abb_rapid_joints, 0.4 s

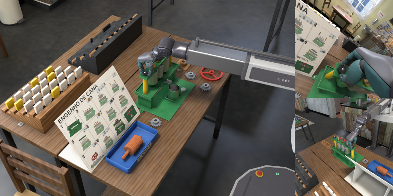R joints -9 91 214 -16 -57 27, 846 104 236, 0 -1 -100, 98 -22 0, 19, tips 8 30 121, 25 63 123, 6 63 122, -8 29 64, -17 31 56. Torso joints 707. Base. Camera 215 1208 1324, 35 -62 -70, -87 -49 0
MoveAbsJ [-9.5,90.7,213.9,-16.0,-56.8,26.8], vmax, fine, tool0;
g_MoveTo 18.5;
Set_thumb [8.2,29.7,121.4];
Set_index [24.7,63.0,122.9];
Set_middle [6.1,63.4,122.2];
Set_ring [-8.2,29.1,64.2];
Set_little [-17.1,31.1,56.2];
Set_torso [707.5];
Set_base [0.0,0.0,0.0];

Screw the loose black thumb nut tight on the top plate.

MoveAbsJ [-10.2,90.7,216.6,-19.4,-58.4,32.9], vmax, fine, tool0;
g_MoveTo 4.6;
Set_thumb [14.0,36.6,119.8];
Set_index [23.5,58.5,121.9];
Set_middle [6.1,60.8,121.2];
Set_little [-16.5,31.0,56.6];
